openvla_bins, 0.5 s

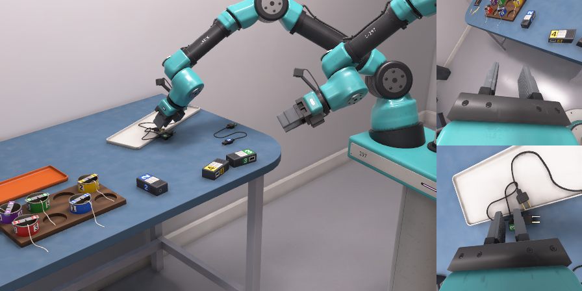R -195 -80 2137, -52 62 59, 58 -25 77, 19. L 178 -62 1662, -87 48 12, 23 19 95, 39. Camera 875, 0 -91 -41

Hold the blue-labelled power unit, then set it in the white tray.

122 148 138 127 128 128 51 128 128 128 128 128 128 105
